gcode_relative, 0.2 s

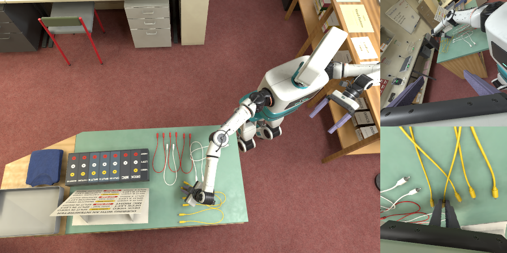R 271 -785 16, -43 -26 -86, 51 -86 0, 11. L 315 -46 363, 25 -77 -59, -85 11 -51, 128. Base. Camera 449 -874 1507, -32 18 -93, 44 90 2

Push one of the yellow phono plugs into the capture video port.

T1 G91 G1 X0.0 Y0.0 Z0.0 A0.0 B0.0 C0.0 S0.0
